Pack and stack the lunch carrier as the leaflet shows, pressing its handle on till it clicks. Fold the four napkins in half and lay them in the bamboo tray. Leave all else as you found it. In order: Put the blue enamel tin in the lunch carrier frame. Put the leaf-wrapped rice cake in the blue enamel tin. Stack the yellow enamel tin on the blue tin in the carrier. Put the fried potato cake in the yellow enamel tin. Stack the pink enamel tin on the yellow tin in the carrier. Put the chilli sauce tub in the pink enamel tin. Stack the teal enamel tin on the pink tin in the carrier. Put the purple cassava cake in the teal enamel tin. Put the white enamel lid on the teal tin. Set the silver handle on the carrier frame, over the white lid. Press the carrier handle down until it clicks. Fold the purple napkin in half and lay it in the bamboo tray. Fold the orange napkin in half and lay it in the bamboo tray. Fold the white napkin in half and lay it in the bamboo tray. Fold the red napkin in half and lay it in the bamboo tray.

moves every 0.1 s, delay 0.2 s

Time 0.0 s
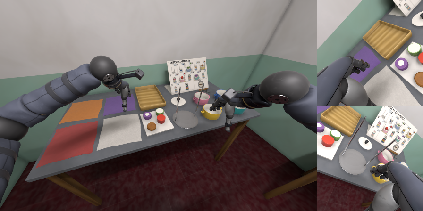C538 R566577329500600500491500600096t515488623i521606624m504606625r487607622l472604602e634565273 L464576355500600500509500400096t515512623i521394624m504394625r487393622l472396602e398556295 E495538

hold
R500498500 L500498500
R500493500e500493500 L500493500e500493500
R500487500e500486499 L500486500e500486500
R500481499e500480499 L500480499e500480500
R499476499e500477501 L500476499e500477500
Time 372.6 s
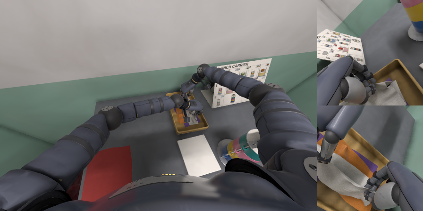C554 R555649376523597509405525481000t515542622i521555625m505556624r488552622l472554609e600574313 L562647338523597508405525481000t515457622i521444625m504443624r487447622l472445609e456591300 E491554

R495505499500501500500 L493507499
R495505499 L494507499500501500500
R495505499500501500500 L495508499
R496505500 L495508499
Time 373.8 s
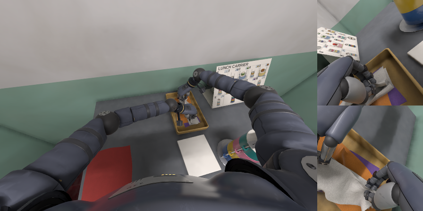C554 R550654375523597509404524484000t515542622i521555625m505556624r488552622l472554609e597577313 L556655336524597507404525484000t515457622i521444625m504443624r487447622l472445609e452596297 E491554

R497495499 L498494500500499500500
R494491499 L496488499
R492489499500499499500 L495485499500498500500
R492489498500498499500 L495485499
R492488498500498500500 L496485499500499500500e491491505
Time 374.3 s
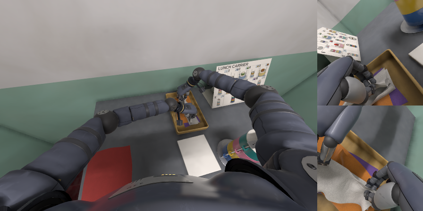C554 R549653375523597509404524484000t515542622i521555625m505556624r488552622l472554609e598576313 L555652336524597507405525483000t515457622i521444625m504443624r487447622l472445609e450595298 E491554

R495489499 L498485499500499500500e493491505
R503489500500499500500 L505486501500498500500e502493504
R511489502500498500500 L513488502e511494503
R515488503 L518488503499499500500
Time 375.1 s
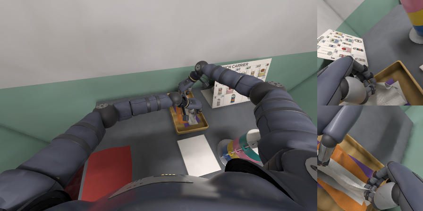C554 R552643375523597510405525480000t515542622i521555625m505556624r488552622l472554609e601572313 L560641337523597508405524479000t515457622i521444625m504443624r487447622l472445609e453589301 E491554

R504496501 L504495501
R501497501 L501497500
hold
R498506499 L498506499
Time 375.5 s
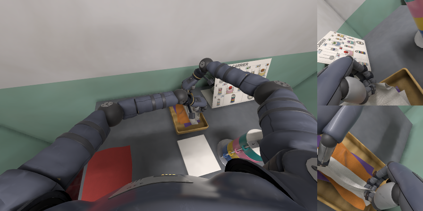C554 R556640376523597510406525478000t515542622i521555625m505556624r488552622l472554609e602570312 L565637338523597509406524478000t515457622i521444625m504443624r487447622l472445609e457587302 E491554

R495514499 L495514499
R494518499 L492519499
R493518499500501500500 L492519499
R494515499e495504502 L494516499500501500500
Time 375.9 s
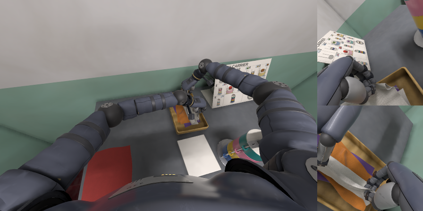C554 R555642376523597510406525478000t515542622i521555625m505556624r488552622l472554609e602572313 L564640338523597509406525478000t515457622i521444625m504443624r487447622l472445609e457589301 E491554

R497512499 L496513499
R498511499 L497513498
R497511498 L496513498
R491510498500501500500 L490512498500501500500
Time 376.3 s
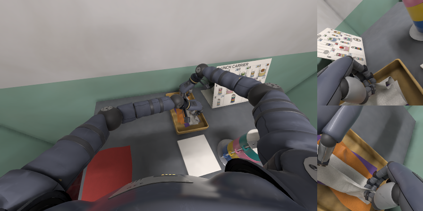C554 R553649376523597510405525479000t515542622i521555625m505556624r488552622l472554609e600574313 L562647338523597509405524479000t515457622i521444625m504443624r487447622l472445609e456592299 E491554

R485509498 L483512497
R482508497500502500500 L479512496500502500500e481504499
R483507497 L480511496e482503499
R490505497 L488507498
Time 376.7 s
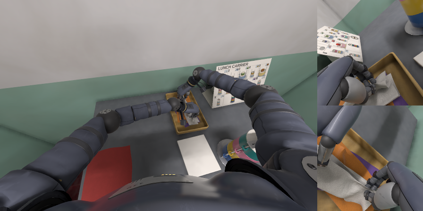C554 R549653375523597510405525480000t515542622i521555625m505556624r488552622l472554609e597576314 L557652337523597508405524480000t515457622i521444625m504443624r487447622l472445609e452595298 E491554

hold
hold
L500500500
hold
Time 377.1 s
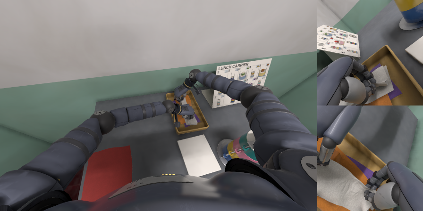C554 R545655374523597509405525481000t515542622i521555625m505556624r488552622l472554609e595578314 L552655336523597508405525481000t515457622i521444625m504443624r487447622l472445609e447596298 E491554

R499499500 L499499500
R500496500 L500495500
R502491501 L502491500
R503484501 L503484500
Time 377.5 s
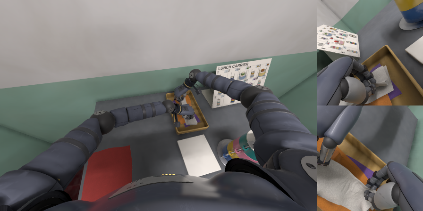C554 R545655374523597509405525481000t515542622i521555625m505556624r488552622l472554609e595578314 L552655336523597508405524481000t515457622i521444625m504443624r487447622l472445609e447596298 E491554

R504479500 L504478500
R505477500 L504476501
R504476501 L505476501
R504476501e506486501 L505475501
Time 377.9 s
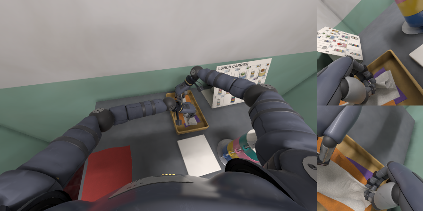C554 R546649374523597509405525481000t515542622i521555625m505556624r488552622l472554609e597575314 L553649336523597508405524481000t515457622i521444625m504443624r487447622l472445609e447593299 E491554

R504476501 L505475500
R505476500 L504476501
R505476500 L505476501
R504476501 L505475501e502485507
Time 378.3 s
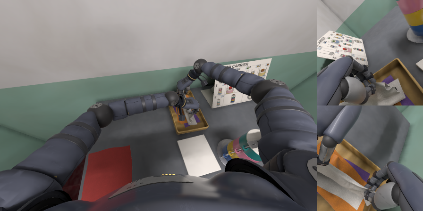C554 R548639375523597510405525481000t515542622i521555625m505556624r488552622l472554609e601570314 L555638336523597508405524481000t515457622i521444625m504443624r487447622l472445609e447589302 E491554

R504476501 L505475500e502485507
R501476500 L504476500e501487505
R495477499 L500476500e498489504
R486481498 L492478498e490489504
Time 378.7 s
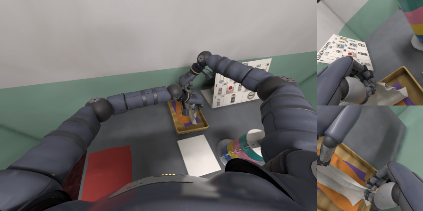C554 R550628375523597510405525481000t515542622i521555625m505556624r488552622l472554609e603565313 L557628337523597508405524481000t515457622i521444625m504443624r487447622l472445609e448583305 E491554

R478485496 L483481497
R474487495 L476485496
R473488495 L473487495
R472490495500501500500 L473489495
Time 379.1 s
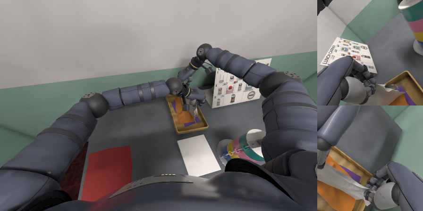C554 R545620374523597509405525481000t515542622i521555625m505556624r488552622l472554609e602562315 L554618336523597508405524481000t515457622i521444625m504443624r487447622l472445609e443578306 E491554

R470493494e487495508 L472491495499501500500
R468496494 L469495494
R466498494 L466497493
R464500493 L465499493
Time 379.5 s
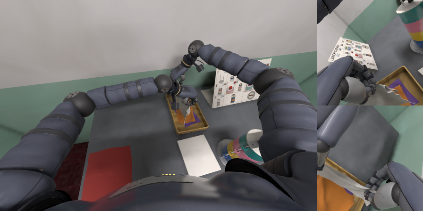C554 R532616372523597509405525482000t515542622i521555625m505556624r488552622l472554609e597561318 L543614334523597508405525481000t515457622i521444625m504443624r487447622l472445609e432577305 E491554

R465500493 L464499493
R465501493 L465500493e467496488
R466501493500500501500e479499508 L465501493
R466501493500500502500e478499508 L465502493500500501500
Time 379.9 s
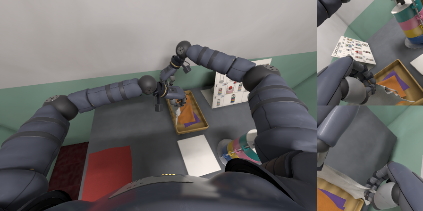C554 R518616369524597509405525482000t515542622i521555625m505556624r488552622l472554609e589561322 L528613331524597508405525481000t515457622i521444625m504443624r487447622l472445609e417577301 E491554

R466502494500500502500 L465502493500500502500
R466503494500500502500 L465502493499500503500
R466503494500500503500 L465503493499500503500
R466503493500500503500 L465504493499501503500
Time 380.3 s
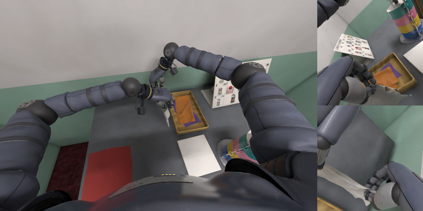C554 R502616366522597509404523482000t515542622i521555625m505556624r488552622l472554609e579561325 L512613328522597508405523481000t515457622i521444625m504443624r487447622l472445609e403575294 E491554

R466504493500500503500 L465504493499501503500
R466504493500500503500e476502503 L465503494499500503500
R466503493499500503500e476500502 L466503493499500503500
R466502494500500503500 L466503493499500503500
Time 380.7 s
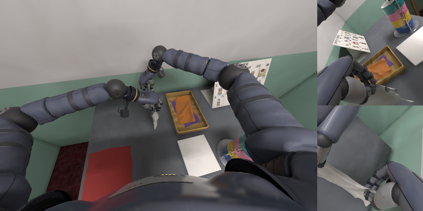C554 R487618363518598508404519482000t515542622i521555625m505556624r488552622l472554609e569563326 L496615325518598507404519482000t515457622i521444625m504443624r487447622l472445609e392574286 E491554

R466503494500500503500 L465503493499500503500
R466503493500500503500 L465503494499500503500
R466503493500500503500 L466504493499500503500e482492477
R469503494500500503500 L467504493499500503500e484491478
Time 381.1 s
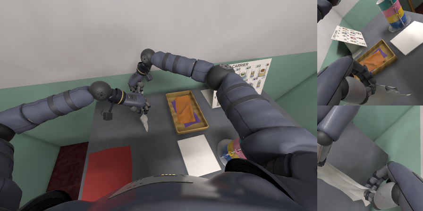C554 R472619360514599507403515482000t515542622i521555625m505556624r488552622l472554609e558564327 L481616322514599506403515481000t515457622i521444625m504443624r487447622l472445609e383571276 E491554

R473504495499500503500 L470504494
R482507496 L479506496500500502500
R491510498 L488508498
R500511500 L497510500
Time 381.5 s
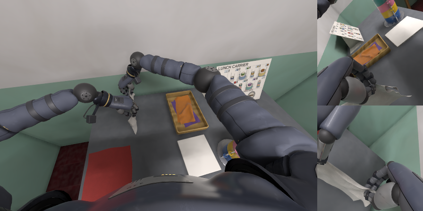C554 R459621358510599506402511482000t515542622i521555625m505556624r488552622l472554609e547566326 L467618319511599505403512481000t515457622i521444625m504443624r487447622l472445609e376569266 E491554

R505512501 L504512501
R508513501501500500500 L508513501
R510513502501500499500 L509513501
R511513502 L510513502500500498500
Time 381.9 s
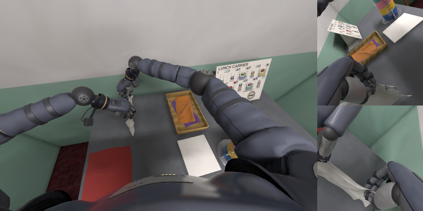C554 R457626357509599506402510482000t515542622i521555625m505556624r488552622l472554609e545569325 L464622319509599505402510481000t515457622i521444625m504443624r487447622l472445609e375570264 E491554

R511513502500500498500 L512513502
R512512502500500497500 L512513502501500498500
R513512502500500497500e505500501 L512513503501500497500
R513513502501500498500 L513514502501500497500
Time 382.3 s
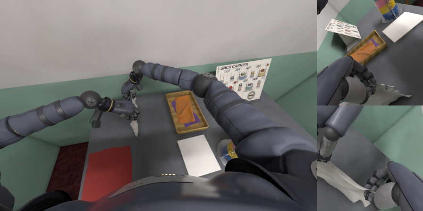C554 R461631358511599507402512482000t515542622i521555625m505556624r488552622l472554609e547572325 L469628319511599505403512481000t515457622i521444625m504443624r487447622l472445609e377574267 E491554

R513512503501500498500 L514513502501500497500
R514512503500500497500 L515513502501500497500
R515513502500500496500 L515513503501500497500
R515513502501500496500 L515512503501500497500
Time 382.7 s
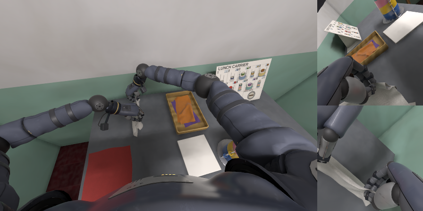C554 R467637359515599508403516482000t515542622i521555625m505556624r488552622l472554609e550573325 L474634320515599506403516481000t515457622i521444625m504443624r487447622l472445609e380578269 E491554

R515512502501500497500 L515511503501500497500e509508507
R515510503501500498500 L516510503500500497500e509507508
R516508503500500498500 L516510503500500498500
R516507503500500498500 L516508503501499498500
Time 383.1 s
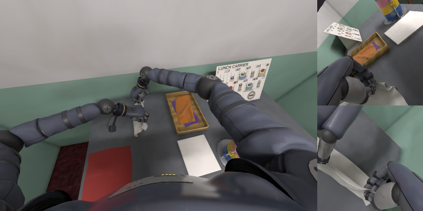C554 R474642360520598509404521482000t515542622i521555625m505556624r488552622l472554609e553575324 L481639322520598507404521482000t515457622i521444625m504443624r487447622l472445609e384583272 E491554

R516507503500500498500 L516507502501499498500
R516507503500499498500 L516506503
R516506502 L516506503500500498500
R516506503501500498500 L516506503
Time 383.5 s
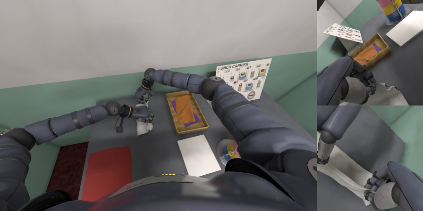C554 R482646362523597509405525482000t515542622i521555625m505556624r488552622l472554609e558576324 L489643323523597508405524481000t515457622i521444625m504443624r487447622l472445609e390587276 E491554

R515506503 L516506503501500499500
R512504502500500499500 L513505502501500499500
R509503501 L508504501
R504501500 L504501500500500499500
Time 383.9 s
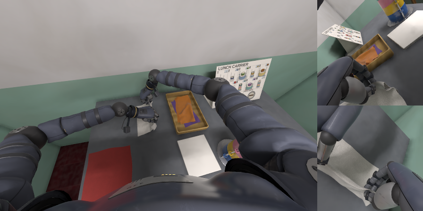C554 R488649363525596510405527482000t515542622i521555625m505556624r488552622l472554609e561577324 L495646325525597508405526481000t515457622i521444625m504443624r487447622l472445609e394590278 E491554

hold
hold
L500500500
hold
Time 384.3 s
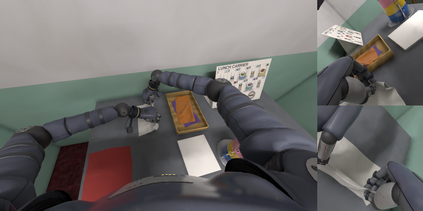C554 R490649363525596510405527481000t515542622i521555625m505556624r488552622l472554609e563577324 L498647325526596508406527481000t515457622i521444625m504443624r487447622l472445609e395591279 E491554

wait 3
R501502500500500499500 L501503500
R502505501e498498501 L502506500500499499500
R502507501501499499500 L504508500
R503507501501499498500 L504509501501500499500
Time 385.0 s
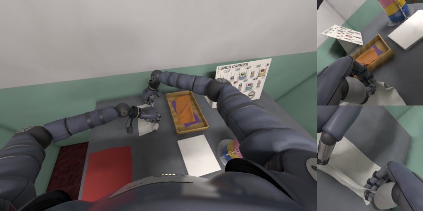C554 R490650364526596509406528481000t515542622i521555625m505556624r488552622l472554609e563577324 L498648325526596508406528481000t515457622i521444625m504443624r487447622l472445609e396592279 E491554

R503509500 L504510501501500499500
R502509500 L503511500
R502509500 L503511500500499499500
R503509500 L504510500
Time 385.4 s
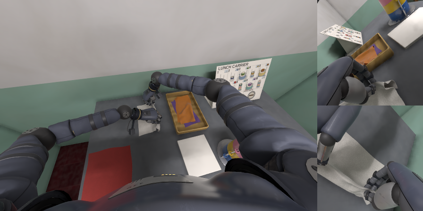C554 R492653364528595510406530481000t515542622i521555625m505556624r488552622l472554609e562577324 L500652326528596509406529480000t515457622i521444625m504443624r487447622l472445609e397594279 E491554

R504508500500499501500 L505509501500499501500
R505507501 L506509501e507501505
R507506501500499501500 L507508501500500501500
R507506501500499502500 L507507502500500502500
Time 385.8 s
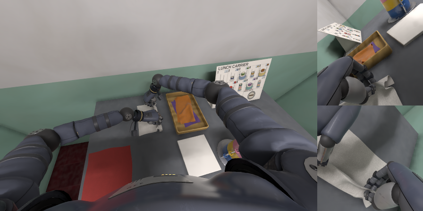C554 R493657364527596511406529480000t515542622i521555625m505556624r488552622l472554609e562580323 L502657326527596509406528479000t515457622i521444625m504443624r487447622l472445609e400596279 E491554

R508505501 L509507501499499502500
R508504502499500502500 L509506502499499502500
R507503502499500502500 L508505501
R506502501 L506504501500500501500
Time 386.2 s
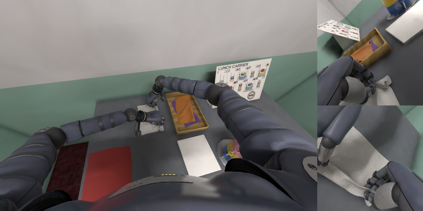C554 R496660365525596510406526479000t515542622i521555625m505556624r488552622l472554609e565582322 L505660326525597508406526478000t515457622i521444625m504443624r487447622l472445609e404598281 E491554

hold
L501501500
hold
hold
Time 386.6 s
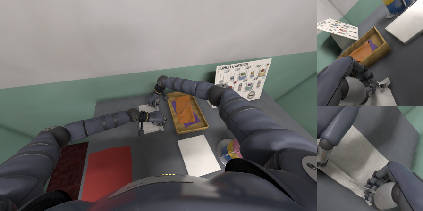C554 R498660365524597510406525479000t515542622i521555625m505556624r488552622l472554609e566582321 L507661327524597508406525478000t515457622i521444625m504443624r487447622l472445609e406598282 E491554

hold
R501500500500500502500t501511496i500493497 L500500500500500502500t502490496
R501500500499500503500t501505498i500497498m499500500r500503500l500503500 L500500500500500503500t501496499i499504499m500501500r500497500l500497500
R501500500499500504500t500493501i500505500m499505501r500509500l500509500 L501499500499500504500t500508501i500496500m500495500r500491500l500493500
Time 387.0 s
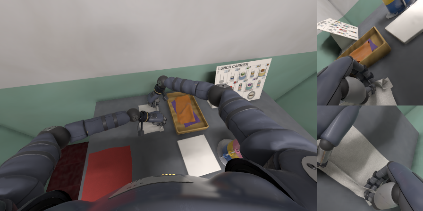C554 R498660365523597510406525479000t515542622i521555625m505556624r488552622l472554609e566582321 L507661327523597508406525478000t515457622i521444625m504443624r487447622l472445609e406598282 E491554

R501499500499500505500t500490502i500505501l500508500 L502498500499500505500t500511502i500495501m500495501l500492500
R502498500499500505500t500482502i500513501m500511501r500509499l500510500 L502498501499500505500t500519502i500487501m500489501r500488500l500488500
R501497500499500505500t500492501i500505500m500504500r500505500l500505500 L502497500499500505500t500509502i500495501m500496501r500496500l500494500
R500496500499500505500t500489500i500510500m500510500r500511500l500511500 L500497500499500505500t500511500i500490500m500491500r500490500l500490500
